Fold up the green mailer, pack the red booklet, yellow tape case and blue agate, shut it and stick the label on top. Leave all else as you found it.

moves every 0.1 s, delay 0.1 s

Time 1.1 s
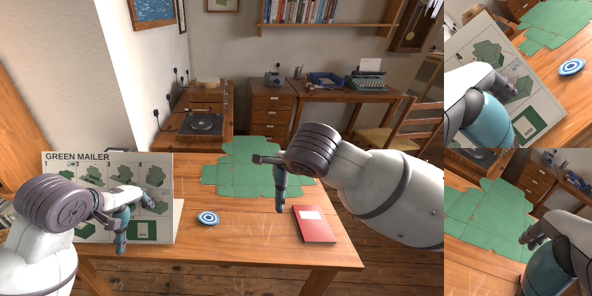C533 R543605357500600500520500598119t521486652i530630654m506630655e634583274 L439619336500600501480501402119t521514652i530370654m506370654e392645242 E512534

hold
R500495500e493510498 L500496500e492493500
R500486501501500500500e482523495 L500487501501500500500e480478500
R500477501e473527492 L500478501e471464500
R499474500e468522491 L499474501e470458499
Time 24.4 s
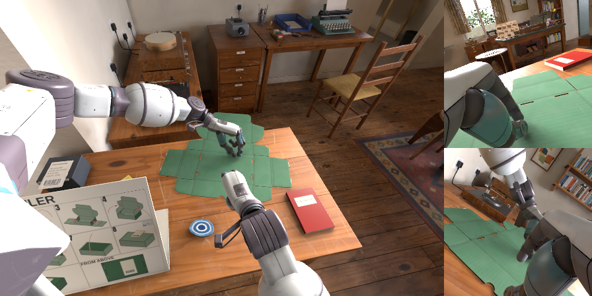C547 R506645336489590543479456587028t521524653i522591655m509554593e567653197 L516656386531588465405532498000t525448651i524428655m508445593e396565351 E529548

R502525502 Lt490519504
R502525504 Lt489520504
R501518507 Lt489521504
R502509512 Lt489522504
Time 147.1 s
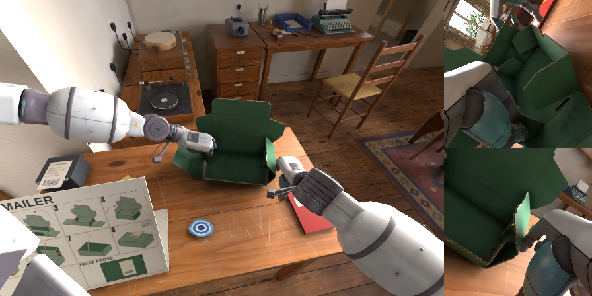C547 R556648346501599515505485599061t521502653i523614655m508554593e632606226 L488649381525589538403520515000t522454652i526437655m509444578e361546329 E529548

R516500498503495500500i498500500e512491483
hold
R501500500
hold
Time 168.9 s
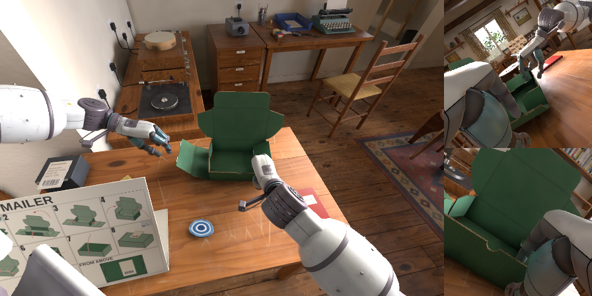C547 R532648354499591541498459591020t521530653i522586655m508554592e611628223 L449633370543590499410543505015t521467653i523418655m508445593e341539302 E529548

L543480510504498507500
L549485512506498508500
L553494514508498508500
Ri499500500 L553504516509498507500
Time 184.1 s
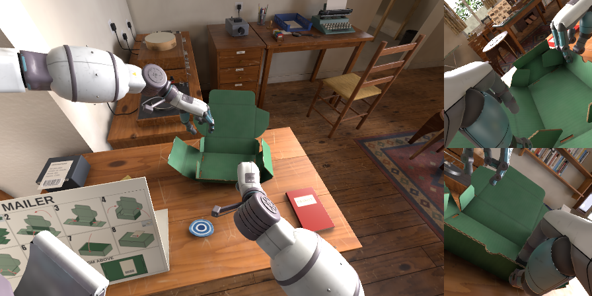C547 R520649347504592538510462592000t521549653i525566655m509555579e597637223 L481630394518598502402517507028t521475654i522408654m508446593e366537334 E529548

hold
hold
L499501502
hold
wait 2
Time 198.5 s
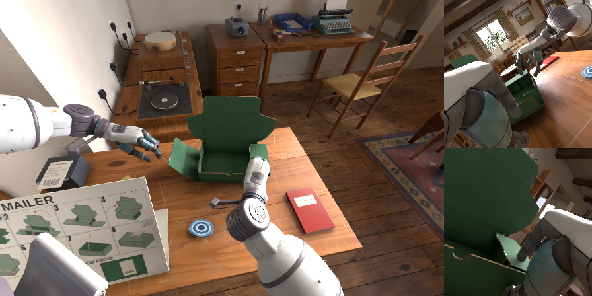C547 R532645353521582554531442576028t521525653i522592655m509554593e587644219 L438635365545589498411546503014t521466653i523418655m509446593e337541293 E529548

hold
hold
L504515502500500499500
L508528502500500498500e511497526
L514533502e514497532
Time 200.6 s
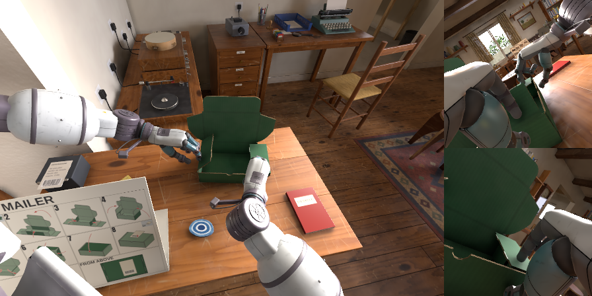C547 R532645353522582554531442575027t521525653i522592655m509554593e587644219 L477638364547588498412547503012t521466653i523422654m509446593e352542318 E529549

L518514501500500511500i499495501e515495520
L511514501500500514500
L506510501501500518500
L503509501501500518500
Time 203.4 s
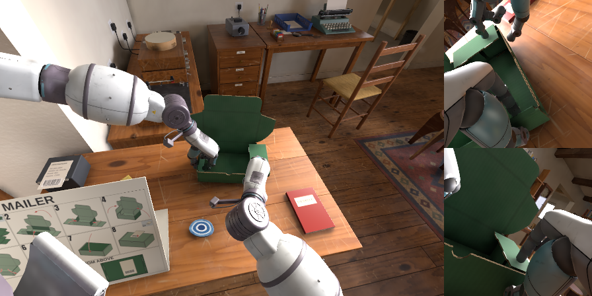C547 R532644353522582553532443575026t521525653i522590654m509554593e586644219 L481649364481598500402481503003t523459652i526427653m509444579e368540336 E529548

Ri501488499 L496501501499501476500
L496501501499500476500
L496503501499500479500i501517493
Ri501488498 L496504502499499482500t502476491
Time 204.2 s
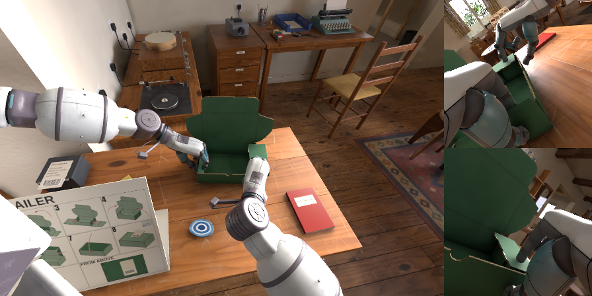C547 R532644353521582553531443576026t521525653i522590655m509554593e587644219 L480650364525597499403525504002t522458653i524429653m509443578e357546324 E529548

hold
hold
Ri501490499 L500504499499499502500t502476491i503517493
L499507498499499505500t502480493i502513495
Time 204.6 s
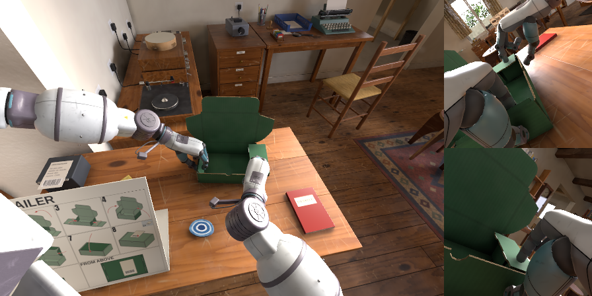C547 R532645353521582553531443576027t521525653i522590654m509554593e587644219 L480650364525597499403525504002t522458653i524429653m509443578e357546324 E529548

Ri501491499 L500512498499499506500t502483494i502511496
L500517499500500506500t502485495i502509497
L500521499499500505500t501487496i501508497
L500525499499500505500t501488496i501507498
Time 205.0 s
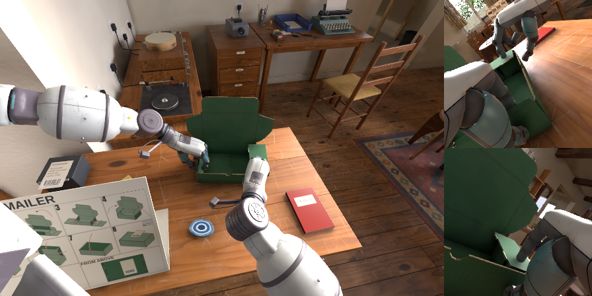C547 R532645353521582553531443576027t521525653i522591655m509554593e587644220 L480651365517598500402517503001t522457652i525430653m509443576e359545327 E529549

L499527498t500489497i500504499
L499528498
hold
L497524498t500489497i500501500
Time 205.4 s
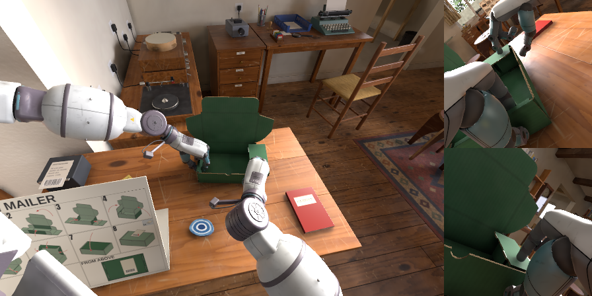C547 R532645353521582553531443576028t521525653i522592655m509554593e587644220 L480652366513599502401513503000t522459653i525433652m509443575e360545329 E529549

L497520498
Ri500488498 L497516498497500497500
hold
L498516498497499498500i500501499
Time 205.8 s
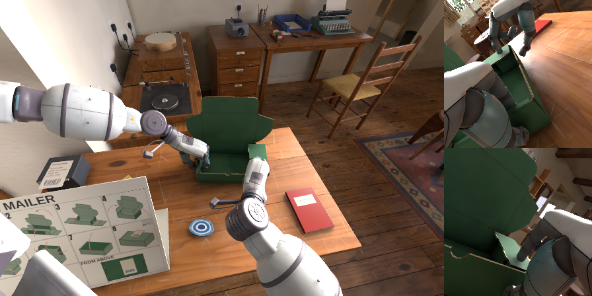C547 R531645353521582553531443576027t521525653i522592655m509554593e586644220 L480652365515599501401514503001t522459653i525432652m509443576e359545327 E529549

L498516498
hold
Li500501500
L498514498t501482495i501507498m500502503
L498510498497500498500t503474491i503515494
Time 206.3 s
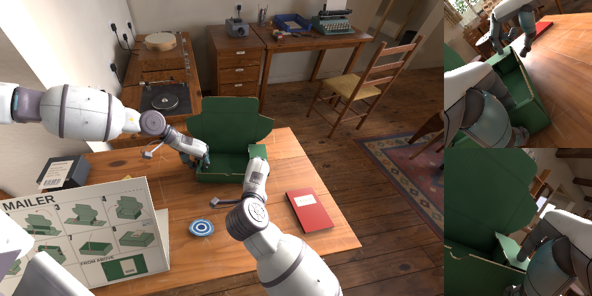C547 R532645353521582553531443576027t521525653i522592655m509554593e587644220 L480652365515599501401515503000t522458653i525433652m509443576e359545327 E529548

Ri501488498 L498508498497500497500i503515493
L498508498498500496500t503473490i503517493
L498511499
L499516499498499501500m500502501
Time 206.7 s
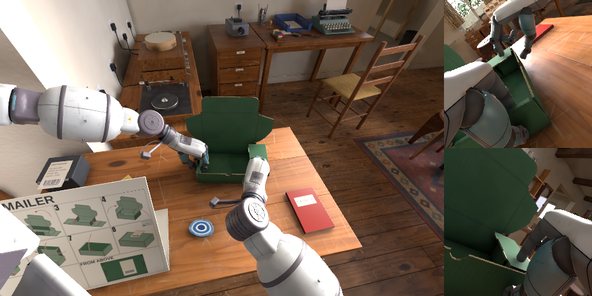C547 R532645353521582553531443576027t521525653i522591654m509554593e587644219 L480652364518598501402518503000t522457653i526433652m509442578e358545326 E529549

L499520499498499503500
Ri500489499 L499523499498500503500
L499520499
L498514498497500499500
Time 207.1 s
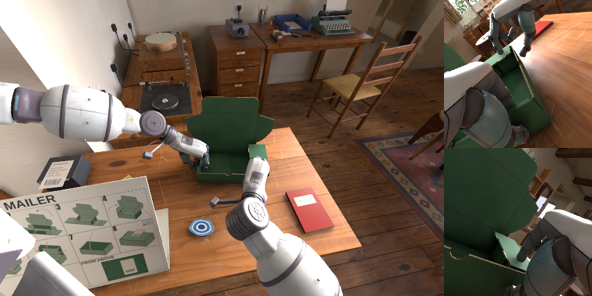C547 R532645353521582553531443576027t521525653i522592655m509554593e586644220 L480652365514599502401514503000t522457653i526434652m509443576e360545328 E529548

L498511498
L498510498
hold
hold
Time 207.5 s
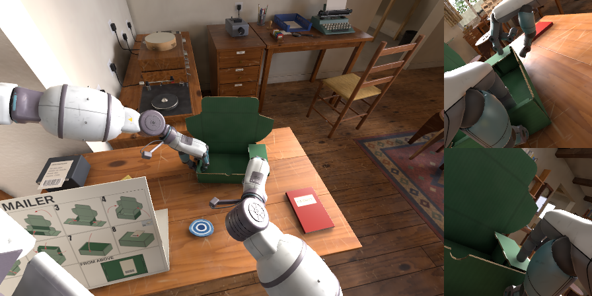C547 R532645353521582553531443576027t521525653i522591655m509554593e587644219 L480652364515599501401515503000t522457653i526433652m509442577e359545327 E529549

Lt501486496i501509497m500501501
Lt501500500i500501500m500500501
Lt500501500i500499500
hold
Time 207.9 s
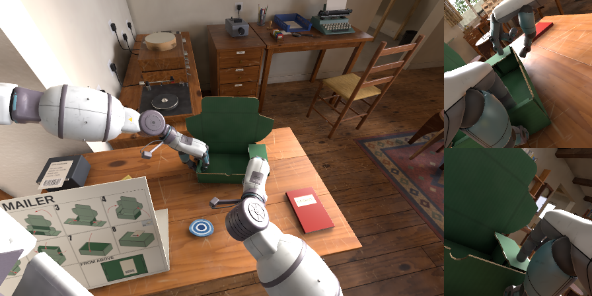C547 R532645353521582553531443576027t521525653i522591655m509554593e587644219 L480652364515599500401515503002t522459653i525432653m509442577e359545327 E529548

Lt500500499i500499500
Ri500490498 Lt500501500i500498500
Lt500505500i499494500m500501503
Lt500509500i498488501m500504507
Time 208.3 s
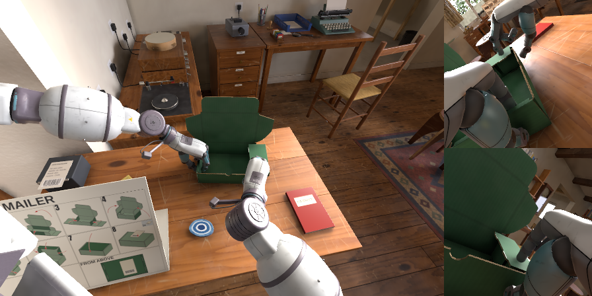C547 R532645353521582553531443576027t521525653i522591654m509554593e586644219 L480652364516599500401516503005t521462653i525429653m509442577e359545327 E529548

Lt500508500i498489502m500503514
Lt500504500i499492501m500502517
L499512499i499496501m499501514
Lt500499500m499499514
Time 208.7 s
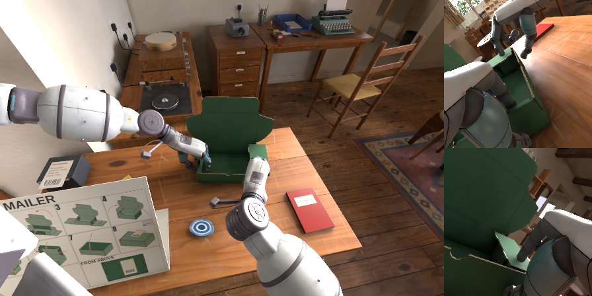C547 R532645353522582553532443576027t521525653i522592654m509554593e587644220 L480651365517599501401517502016t521469653i523417654m509447584e358545326 E529548

L501511499m499499514
L501506499498501500500m499498515
L501502499m499497516
Ri500489499 L501499500m500495515
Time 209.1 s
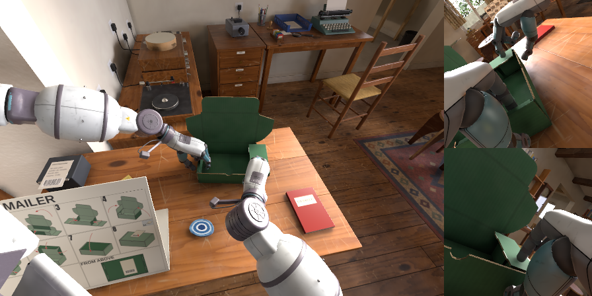C547 R532645353522582553532443576027t521525653i522592654m509554593e587644219 L479649364518598501402518502015t521468653i523416655m508449592e357545325 E529548

L502499500498500501500m500493514
Lm499493510
Lm499494506
Lm499495504
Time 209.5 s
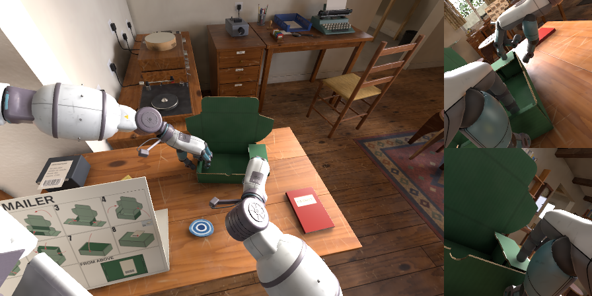C547 R532645353521582553532443576027t521525653i522591655m509554593e586644219 L480648364517598500402517502018t521468653i523416655m508442605e357544324 E529548

Lm500498502
Lm500502496
Lm501504492
Lm501504492
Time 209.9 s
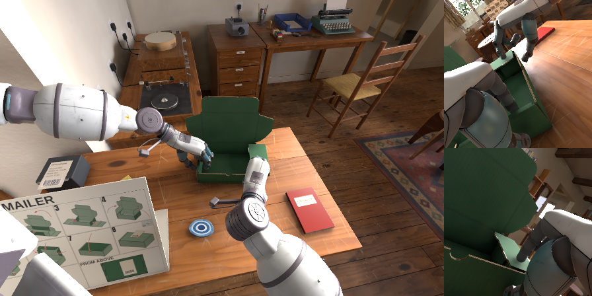C547 R532645353521582553532443576027t521525653i522591655m509554593e587644219 L480649364517599499402517502018t521468653i523417655m508441602e357544325 E529548

Ri500491499 Lm501503493
L499503500m500503494
Lm500502494
Lm500503495
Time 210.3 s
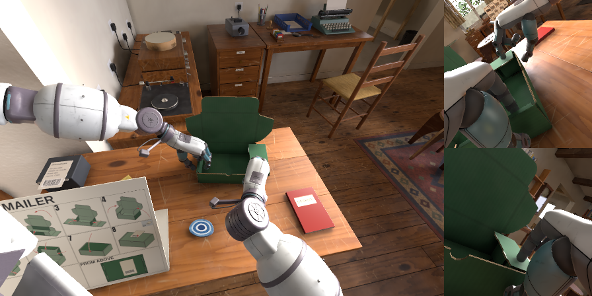C547 R532645353522582553532443576027t521525653i522591655m509554593e587644219 L480649363517599499401517502017t521468653i523417655m508445594e357544325 E529548

Lm500502497
R502510502496499501500 L500503501m500501500
R503508501494495501500 L500507501m500500502
R505505501491490502500 L500512501500500501500m500499502e505499506
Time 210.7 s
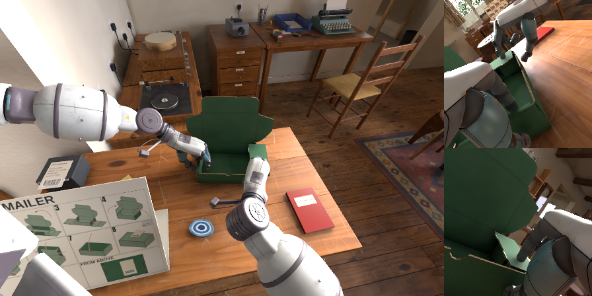C547 R532645353520583552530444577027t521525653i522591655m509554593e588643219 L480649363517599499402517502016t521468653i523417655m509446591e357545325 E529549

R508503501488484503500e539480506 L500515501499500502500e506500507
R509501501486478503500e551470509 L500517501
R511502501485472502500i501490499e563458509 L499516500m500499505
R511503502486467501500e568448510 L498515500m500499506
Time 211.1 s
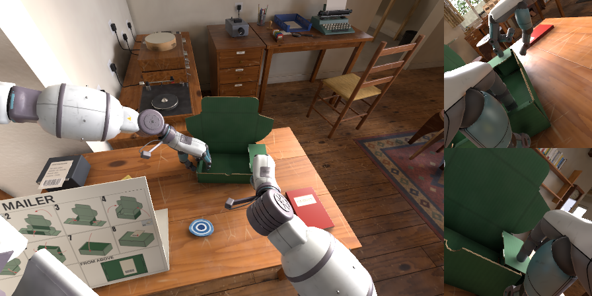C547 R534643353506590544508456590027t521525653i522592655m509554593e606633222 L480651364516599500401516502016t521468653i523417655m509445585e358544327 E529548

R511504503489464501500i501490498e569439511
R511505503491463500500 Lm499500508
R510506504493466500500 Lm499500509
R509506504495469501500 L497514500498500500500m499500511
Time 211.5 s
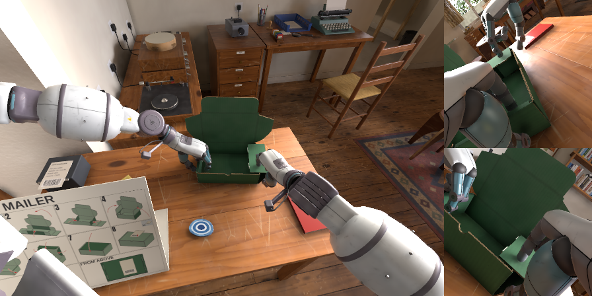C547 R538642353489593534464465586028t521525653i522592655m509554593e630609227 L480651364516599501401516502017t521468653i523417655m509445585e358544327 E529548

R507507505496472501500
R507507505496476501500i501489499 Lm500500512
R506507505497479500500 Lm500500513
R506508505497481500500e511458525 Lm500500514
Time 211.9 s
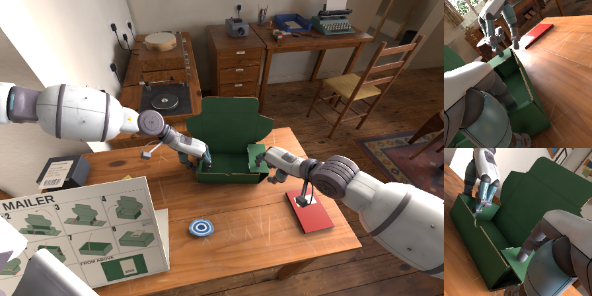C547 R540642354478594527438465570027t521525653i522591655m509554593e641587236 L480651364516599501401516502016t521468653i523416655m509445586e358544327 E529548

R505508506497481499500e502478520 Lm499499514
R505508507497480499500e493503515 Lm499499515
R504507508497478499500e484522512 Lm499498516
R504507508498476499500e478530514 Lm499498517
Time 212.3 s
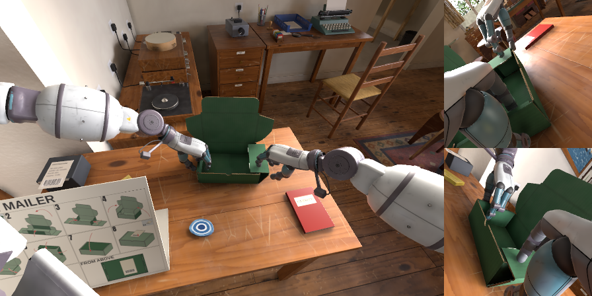C547 R542642356471594520422465552027t521525653i522591655m509554593e640585241 L480650364516599502401516502016t521468653i523416655m508447589e358544326 E529549

R503507510498473498500i501491498e474525524 Lm499497518
R503508511498469498500e472515537
R502507512498468498500e472504544
R501506511499471499500i500493499e474497543 Lm500495516
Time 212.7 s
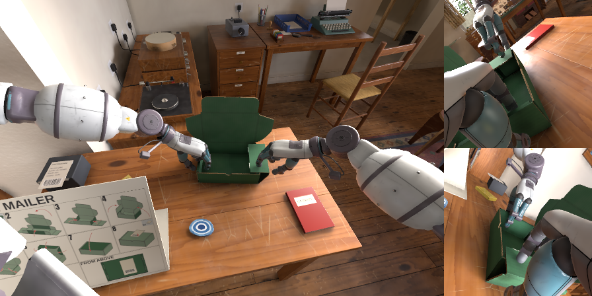C547 R543642359466594508408465518026t521525653i522589654m509554593e629592253 L480649364516599502401516502015t521468653i523416655m508448591e358544326 E529548

R500506508499480498500i500494499e481495531
R500506505i500496500
hold
R501506502i499497500 Lm499495515
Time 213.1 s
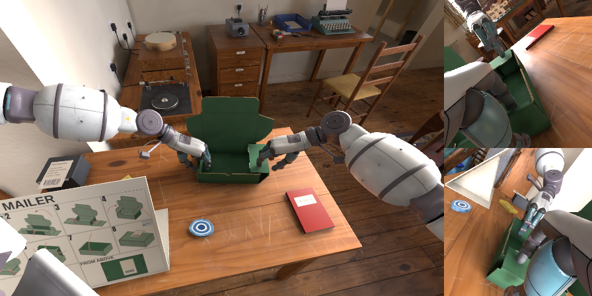C547 R543642360466594502406465502026t521525653i522588654m509554593e625591260 L480649364517599502401517502015t521468653i523416655m509448592e358544326 E529549

Ri499498500 Lm499494515
R500506502t500503500i500497500 L500518500
R498504502t500506500i500496500 L500516500
R495502503 L501514501
R491500504t500505500i500496500
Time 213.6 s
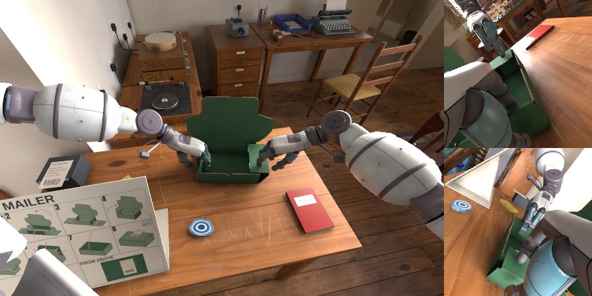C547 R543641360466594501406466502021t521529653i522587655m509554593e625591261 L479649364517599502401517502015t521468653i523416655m509447592e357544325 E529548

R488500506t500501500i500499500
R484500507t501507499i501494499m500500499 Lm499494514
R483501508t501516496i502485496m500500496
R484504507t502524493i504477493 Lm499494513
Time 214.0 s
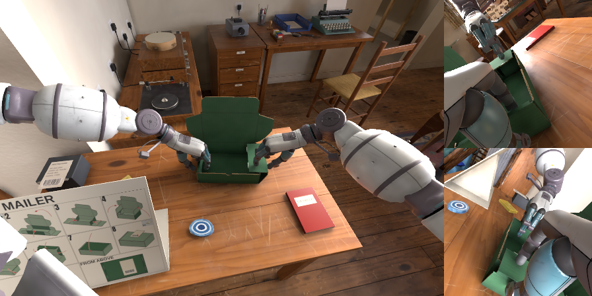C547 R538640362467594501406467502013t522534653i523581654m509554592e622591263 L479649364517599501401517502015t521468653i523416655m509447593e357544325 E529548

R487507507500499498500t501518494i502485495m500500496
R490511505499500491500t500509498i500495500m500500496e497488513 L502514501
R489514503499500482500t499504500i499505503m500500496
R488518503499500475500t498499501i499508503m500500496
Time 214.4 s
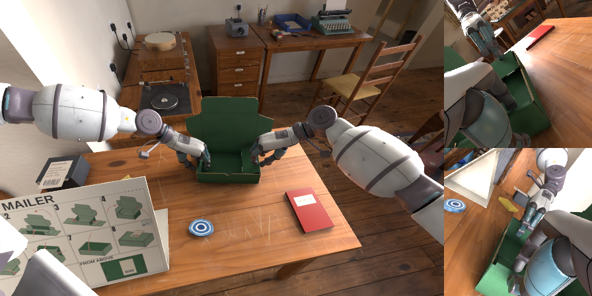C547 R534641364475597501403475502000t524543651i525567651m509554586e621586269 L479649364517599501401517502015t521468653i523416655m508447592e357544325 E529548

R489522502499499472500t498498501i499509502m500500496 Lm500494513
R493519502499499472500i499505501m500501497
R497515502500500475500t500503500i499503501m500501499e487471526
R499510502500500485500t500502500i499502501m500500501 Lm499495512
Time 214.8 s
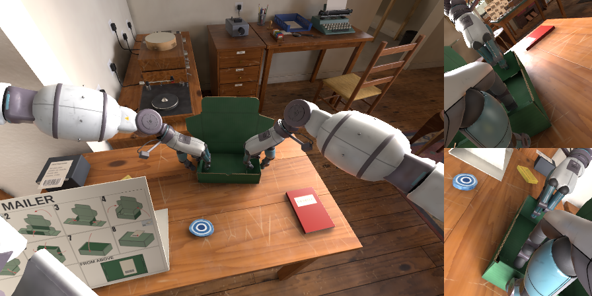C547 R533647363511599500401511502010t522535653i524577653m509555582e617575279 L480649364517599501401517502016t521468653i523416655m509446592e357544325 E529549

Rt500501500i500503501m500500503
Rt500500499i500502500m500500504
R501502502500500500500i500502500m500500504
R501502502m500500504
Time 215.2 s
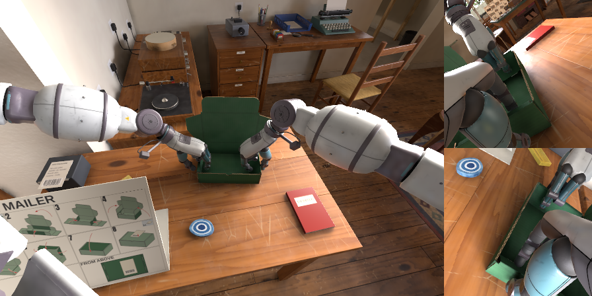C547 R533648363520598500402520502012t522535653i523581654m509555585e616573281 L479649364517599501401517502016t521468653i523416655m509446592e357544325 E529548

Rt500501500i500499500 Lm498495512
R501503502t500504500i500495499m499500500
R501504502500500498500i500494499m500500499 Lm499496512
R502505502499500494500
